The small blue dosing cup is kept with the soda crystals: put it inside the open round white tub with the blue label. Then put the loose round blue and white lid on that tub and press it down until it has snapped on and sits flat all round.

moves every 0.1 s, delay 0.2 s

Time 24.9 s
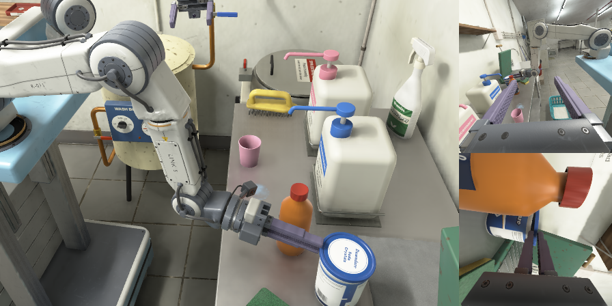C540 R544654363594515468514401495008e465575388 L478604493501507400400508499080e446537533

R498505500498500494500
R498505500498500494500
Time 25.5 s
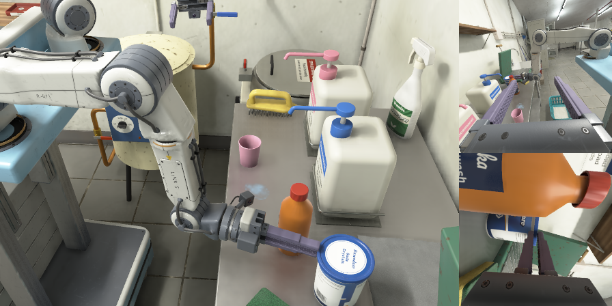C540 R543657363595504468504400499008e466583387 L478604493501507400400508499080e446537533

hold
hold
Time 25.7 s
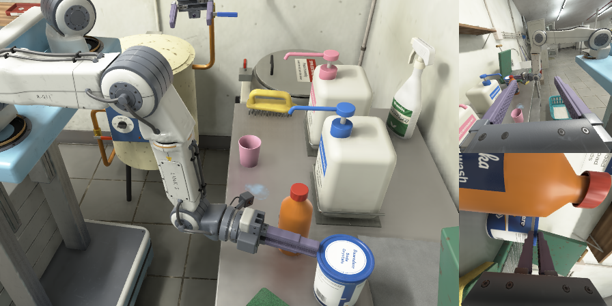C540 R543657363595504468504400499008e466583387 L478604493501507400400508499080e446537533

hold
hold
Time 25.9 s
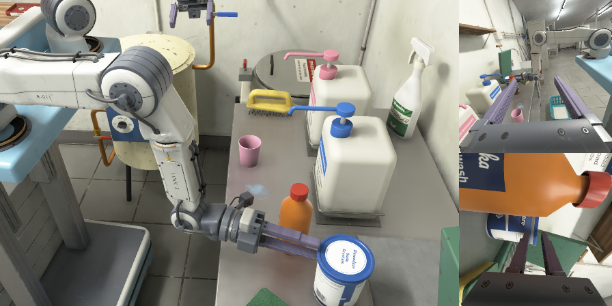C540 R543657363595504468504400499026e466583387 L478604493501507400400508499080e446537533

hold
R496500502
R492500503
R489499504500501502500
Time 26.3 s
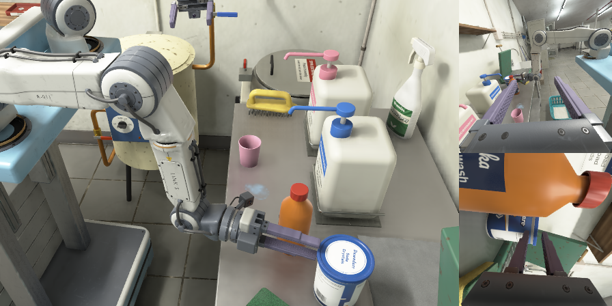C540 R543657363595504468504400499026e466583388 L478604493501507400400508499080e446537533

R489498504501501504500
R492496503501501508500
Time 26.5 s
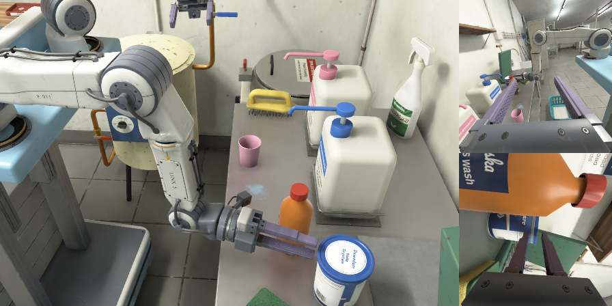C540 R541657363594505467505400499026e466582388 L478604493501507400400508499080e446537533

R496493502502500513500
R500489501503500517500
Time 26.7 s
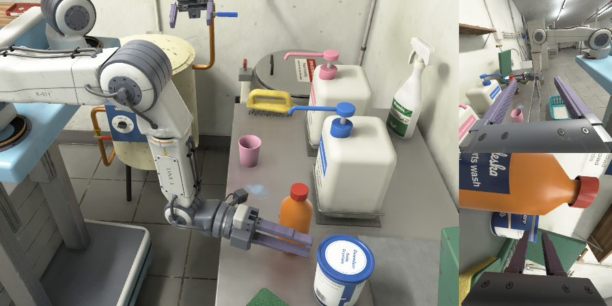C540 R539656364594509467508400498026e466579389 L478604493501507400400508499080e446537533

R504484500503500519500
R508481498503501520500
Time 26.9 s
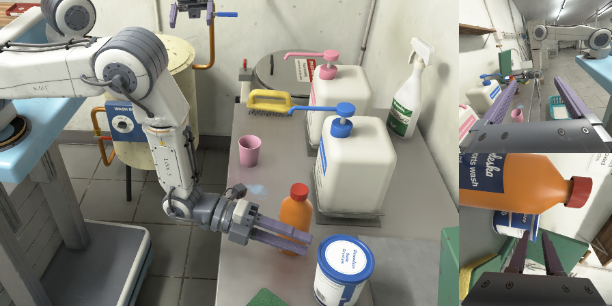C540 R539654364593518467518402496026e464571389 L478604493501507400400508499080e446537533

R513480496504500520500
R519482494504500520500
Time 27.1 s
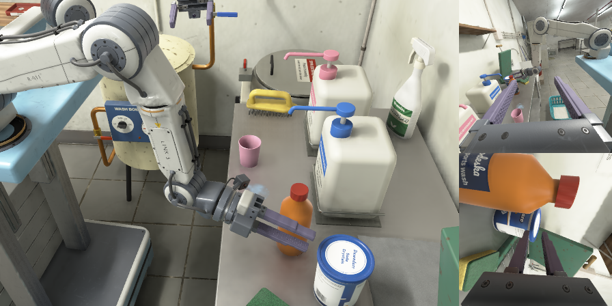C540 R540651364590530467530405495026e460563390 L478604493501507400400508499080e446537533

R524485492505499520500
R527490490505498520500
